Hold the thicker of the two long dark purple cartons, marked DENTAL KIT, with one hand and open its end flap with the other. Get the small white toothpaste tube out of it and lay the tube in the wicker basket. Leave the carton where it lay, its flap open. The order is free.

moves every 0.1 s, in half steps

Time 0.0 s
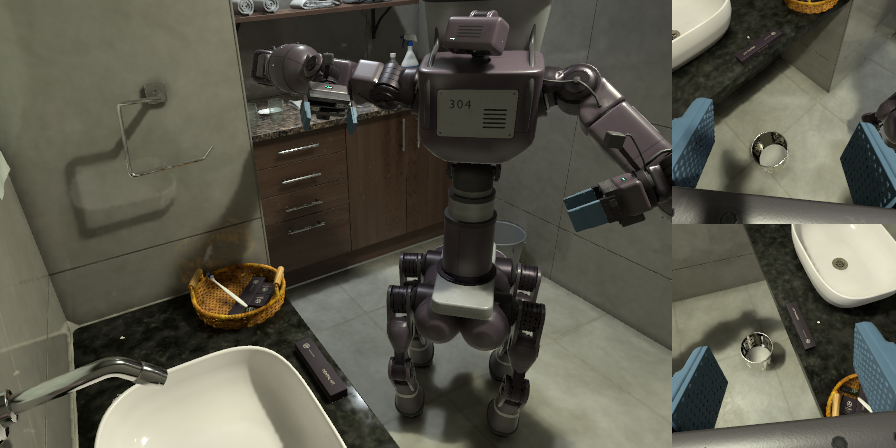C528 R493577515507549413405478480094e447563631 L596603443414545523536523590094e686625488

hold
R501492501 L500490500e506486500
R501476504499500501500e496502498 L500472503499500501500e515458502
R503458506e493500495 L501454504e518434505
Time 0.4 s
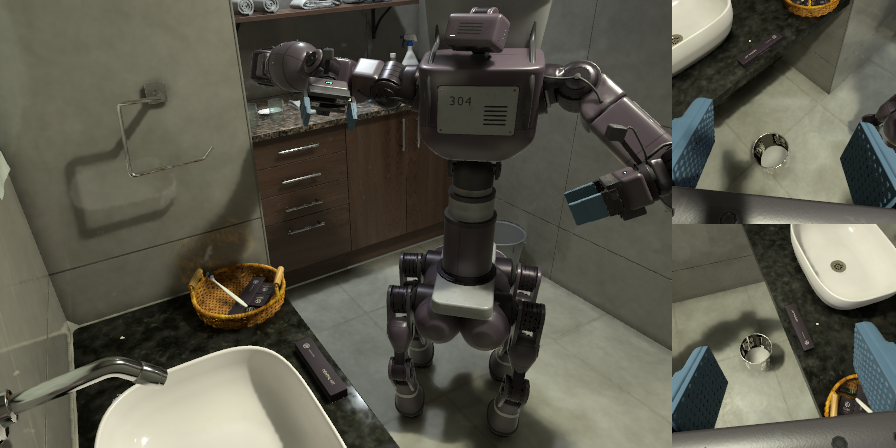C528 R493573516507549413405477480094e447563631 L596598443414545523536524590094e687620488

R503448503e495490491 L503448503e515426508
R501450499e496480490 L501450499e511426506
R500458497e496476493 L500460497e507436507
R500464497e497482494 L500466497e505444509
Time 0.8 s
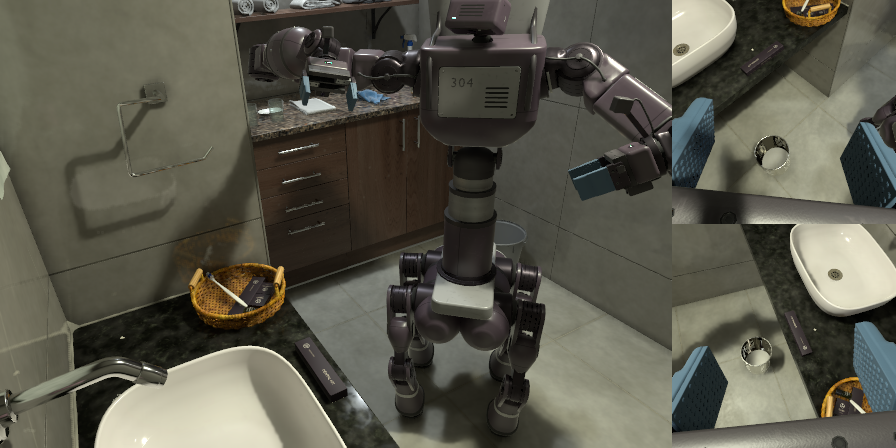C528 R494562516507549413405477480094e446559629 L596587443414545523536523590094e690605490

R500466497e495498486 L500468500e504446507
R499474496501500499500e495518480 L500476497e505450509
R499490496e497538479 L500492497501500499500e504464507
R500502497e499534484 Le503486503
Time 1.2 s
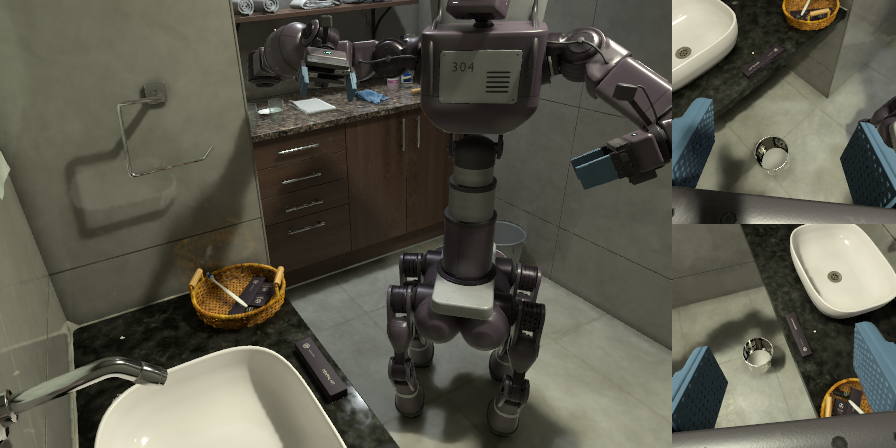C528 R493558516507549413405478480094e445562625 L596584443414545523536523590094e691594491

Re500514492 L500504500
hold
L500496500
E500460
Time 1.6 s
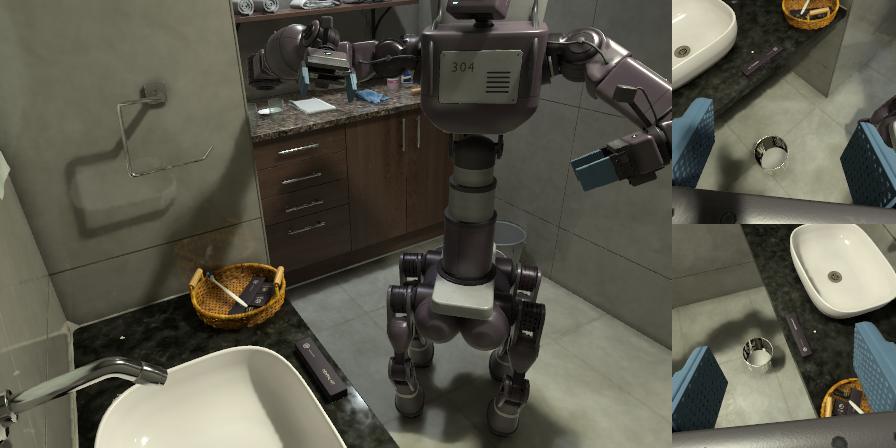C528 R493558515507549413405478480094e445564624 L596584443414545523536523590094e691594492

hold
hold
hold
hold
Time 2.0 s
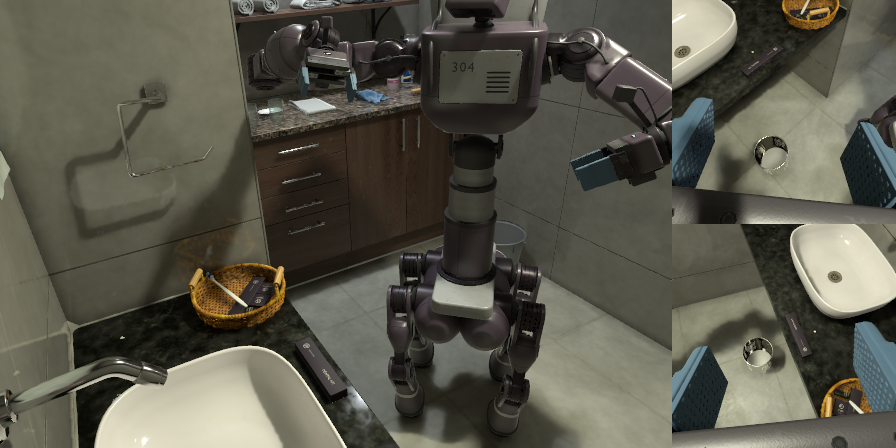C528 R493558515507549413405478480094e445564624 L596584443414545523536523590094e691594492

hold
hold
Re501526489
R500498500500498500500e503556473
R501498499e505570463
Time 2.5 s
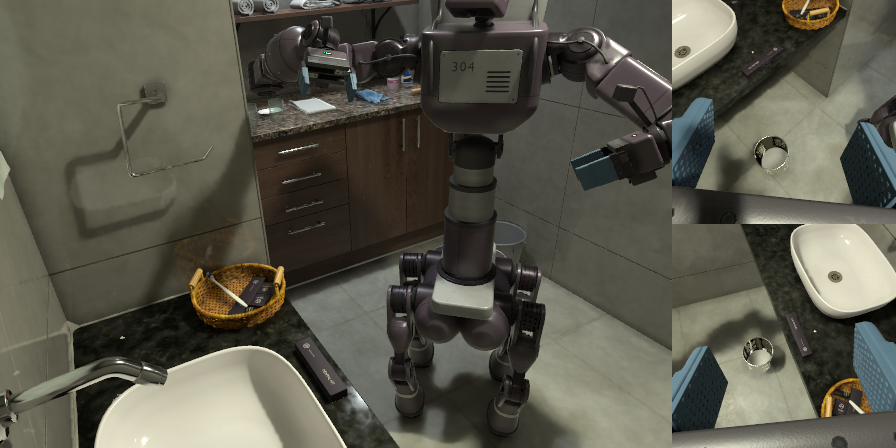C528 R493558516507549413405478480094e445570621 L596584443414545523536523590094e691594492

Re508570461
Re510568461
Re515568457
R501500499e518566451
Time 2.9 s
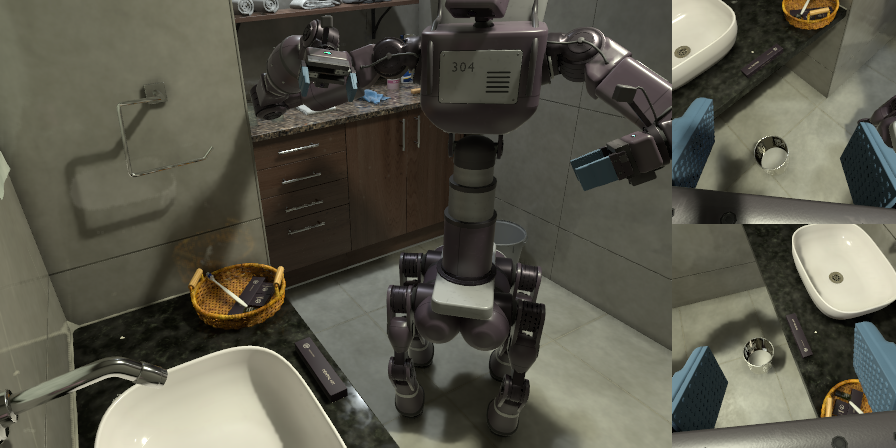C528 R493558516507549413405478479094e447585613 L596584443414545523536523590094e691594492

Re521562451
Re525560450
Re529558449
R501500499e531554448
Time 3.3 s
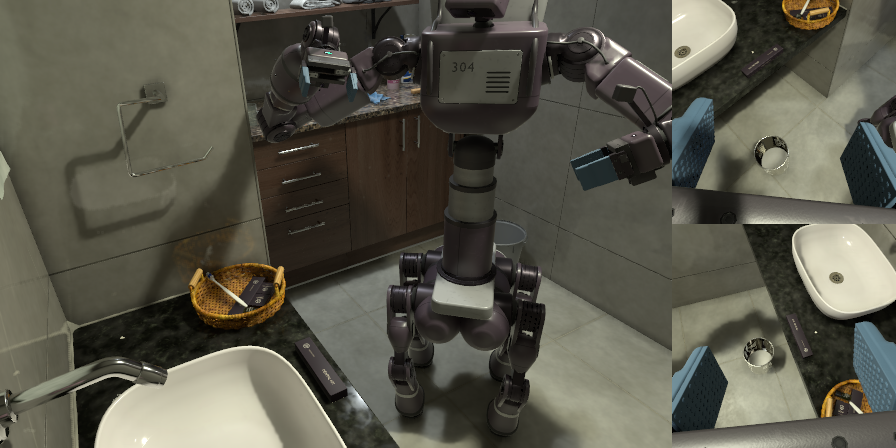C528 R493558516507549413405478480094e453598602 L596584443414545523536523590094e691594491

R501498499e532550446
Re535548444
Re538544444
Re541540444
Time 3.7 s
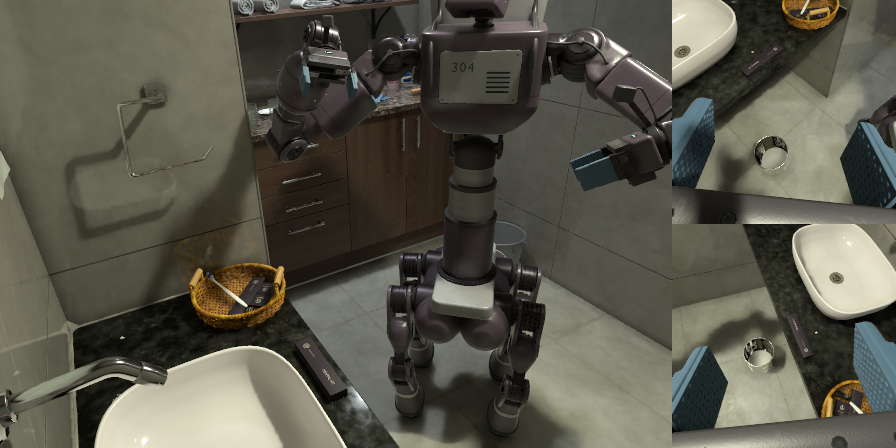C528 R493558516507549413405478480094e460609590 L596584443414545523536523590094e691594491

R501500499e538532452
Re521516473
hold
hold
